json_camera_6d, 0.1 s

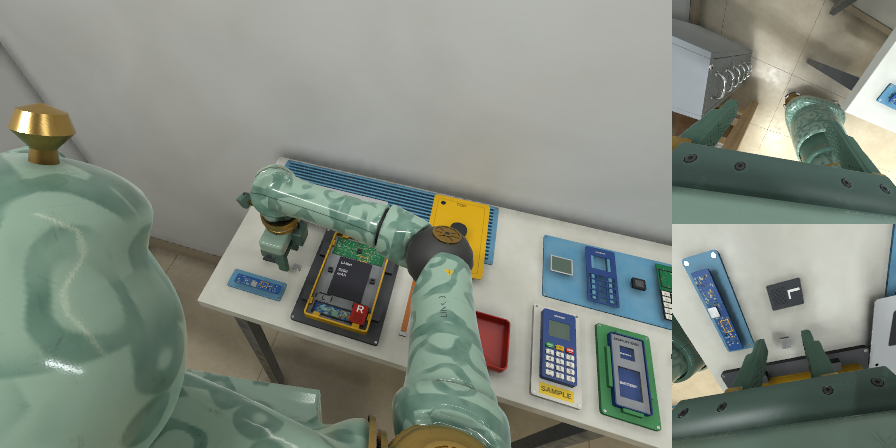R -100 67 831, 1 59 81, 31 -77 56, 43. L -431 50 735, 2 59 81, 99 10 -9, 110. Base. Camera 751, -1 -58 -81
{"right": {"position": [-0.100, 0.067, 0.831], "rotation": [-0.950, -0.245, 0.195, 0.313, -0.770, 0.556], "gripper": 0.043}, "left": {"position": [-0.431, 0.050, 0.735], "rotation": [0.140, -0.804, 0.578, 0.990, 0.105, -0.094], "gripper": 0.110}, "base": [0.000, 0.000, 0.000]}

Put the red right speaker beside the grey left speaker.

{"right": {"position": [-0.065, 0.087, 0.808], "rotation": [-0.949, -0.245, 0.198, 0.315, -0.767, 0.560], "gripper": 0.042}, "left": {"position": [-0.430, 0.050, 0.735], "rotation": [0.140, -0.804, 0.578, 0.990, 0.105, -0.093], "gripper": 0.110}, "base": [0.000, 0.000, 0.000]}
